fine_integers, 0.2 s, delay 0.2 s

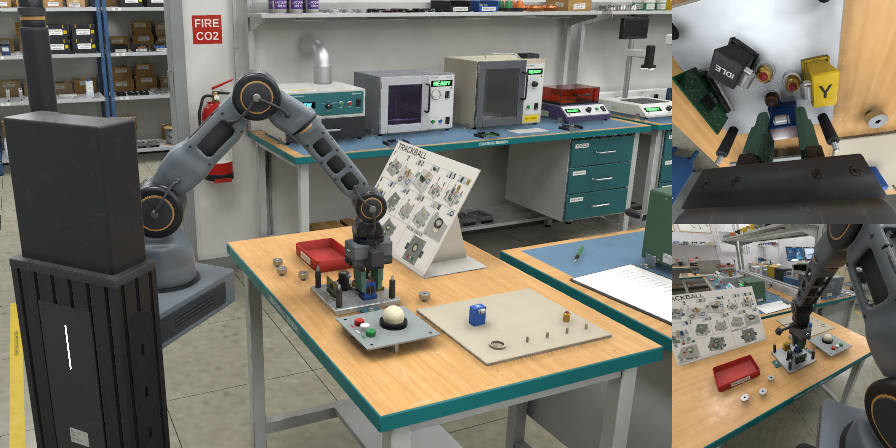R 304 -381 50, 0 0 -100, 75 -66 0, 29. Base. Camera -1088 -962 666, 86 41 -30, 43 -90 0
30390,-38116,4954,28560,12975,12,2875,0,0,0

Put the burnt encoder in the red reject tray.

31345,-37097,9873,28004,14126,18,2081,-6,0,-3
